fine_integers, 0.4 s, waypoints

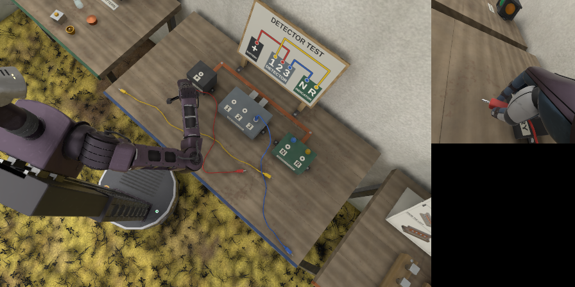R 486 -190 78, -1 7 -100, 83 56 3, 3, tips 13 27 105, 14 49 106, 5 38 53, -8 35 48, -18 35 43. Base. Camera 24 -537 1204, 25 10 -96, 38 -92 1
48566,-19004,7811,-14529,-27399,-838,344,1255,2734,10452,1412,4900,10559,531,3777,5253,-796,3455,4762,-1805,3453,4324,0,0,0

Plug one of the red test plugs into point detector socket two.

47616,-23686,9994,-17516,-28911,875,0,1385,3861,10133,1546,3804,10159,530,3793,5216,-896,3555,4662,-1779,3456,4316,-6,11,-3
